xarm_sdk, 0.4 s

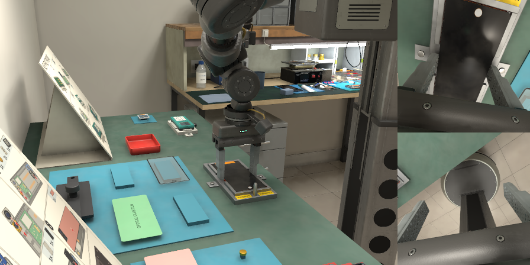R 313 -10 209, 0 0 -100, 0 -100 0, 110. L 319 279 24, 0 0 -100, 93 37 0, 71. Camera 363 1089 390, 5 -95 -32, -100 -6 0
right.set_servo_cartesian([312.7, -9.6, 209.4, 180.0, 0.0, 0.0])
right.set_gripper_position(850)
left.set_servo_cartesian([319.4, 278.7, 23.9, 180.0, -0.2, 111.9])
left.set_gripper_position(549)

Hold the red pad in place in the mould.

right.set_servo_cartesian([312.9, -9.9, 209.4, 180.0, 0.0, 0.0])
left.set_servo_cartesian([319.7, 277.9, 22.8, 180.0, -0.2, 112.0])
left.set_gripper_position(665)
